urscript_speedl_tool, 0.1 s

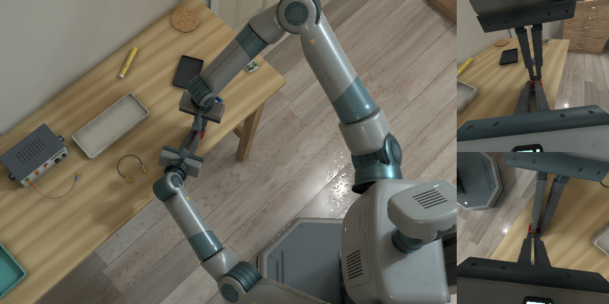R 16 1577 652, 0 100 0, -95 0 31, 8. L -4 1590 625, 27 50 82, 95 0 -32, 11. Camera 1614, 6 94 34, 100 -7 0

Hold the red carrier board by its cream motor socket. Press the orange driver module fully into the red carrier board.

speedl(in_tool([0.000, 0.001, 0.010, 0.00, 0.00, 0.00]), a=5) # right
rq_move(255) # right
speedl(in_tool([0.000, 0.000, 0.000, 0.00, 0.00, 0.00]), a=5) # left
rq_move(255) # left
